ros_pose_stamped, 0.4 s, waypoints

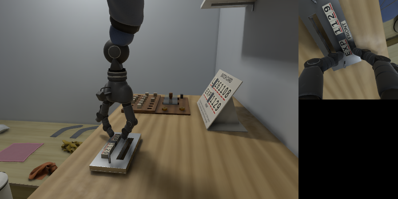R 263 -632 844, 1 3 -100, 41 91 3, 72, tips 0 -24 177, 15 21 178, -15 118 160. Base. Camera -299 -848 1122, 94 18 -27, 19 -98 -1
pose: {position: {x: 0.2630, y: -0.6316, z: 0.8436}, orientation: {x: -0.208, y: -0.978, z: -0.017, w: 0.001}}
gripper: {position: 0.0716}
thumb: {thumb_x: 0.0000, thumb_y: -0.0244, thumb_z: 0.1767}
index: {index_x: 0.0152, index_y: 0.0212, index_z: 0.1776}
middle: {middle_x: -0.0152, middle_y: 0.1183, middle_z: 0.1603}
base: {forward: 0.0000, left: 0.0000, turn_left: 0.000}

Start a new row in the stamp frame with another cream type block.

pose: {position: {x: 0.2849, y: -0.6328, z: 0.8775}, orientation: {x: -0.208, y: -0.978, z: -0.018, w: 0.001}}
gripper: {position: 0.0715}
thumb: {thumb_x: 0.0000, thumb_y: -0.0245, thumb_z: 0.1770}
index: {index_x: 0.0152, index_y: 0.0211, index_z: 0.1777}
middle: {middle_x: -0.0152, middle_y: 0.1185, middle_z: 0.1601}
